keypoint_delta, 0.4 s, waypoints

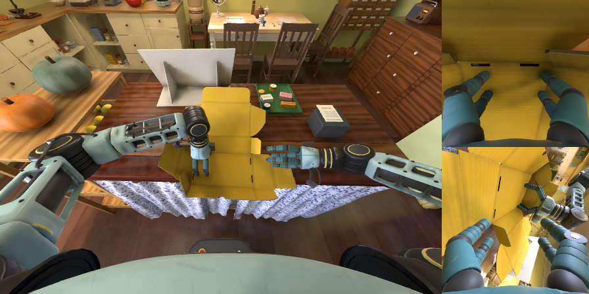R 181 434 274, -89 38 26, -44 -85 -28, 79, tips 18 -48 131, 19 48 131, -19 48 131, -19 -48 131. L -69 507 298, 0 100 0, 5 0 100, 80, tips 18 48 131, 19 -48 131, -19 -48 131, -19 48 131. Base. Head -1 54. Camera 1424, 0 81 59, 100 0 0

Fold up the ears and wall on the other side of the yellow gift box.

R520516436489512432507492538t500500500i500500500m500500500r500500500 L501512498499500496499500505t499500500i500502501m500496500r500498500 B500500500 E501500
